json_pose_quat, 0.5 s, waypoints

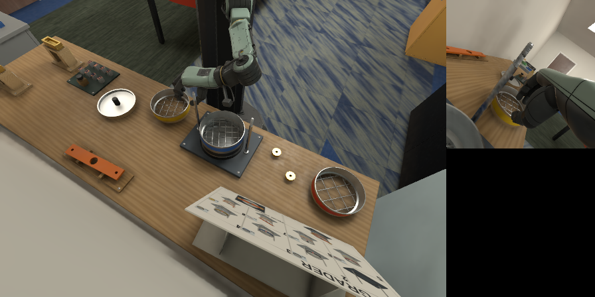R 314 -254 90, -20 -37 -91, -44 -79 42, 30, tips 19 32 149, 27 80 150, 5 81 150, -16 82 145. Base. Camera 868 -249 656, -48 12 -87, 23 97 0
{"arm": {"position": [0.314, -0.254, 0.090], "rotation": [0.210, 0.945, -0.244, -0.051], "gripper": 0.030, "thumb": [0.019, 0.032, 0.149], "index": [0.027, 0.080, 0.150], "middle": [0.005, 0.081, 0.150], "ring": [-0.016, 0.082, 0.145]}, "base": [0.000, 0.000, 0.000]}

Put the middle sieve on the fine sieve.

{"arm": {"position": [0.314, -0.254, 0.072], "rotation": [0.211, 0.945, -0.244, -0.052], "gripper": 0.020, "thumb": [0.019, 0.037, 0.149], "index": [0.027, 0.076, 0.150], "middle": [0.005, 0.076, 0.150], "ring": [-0.016, 0.077, 0.145]}}
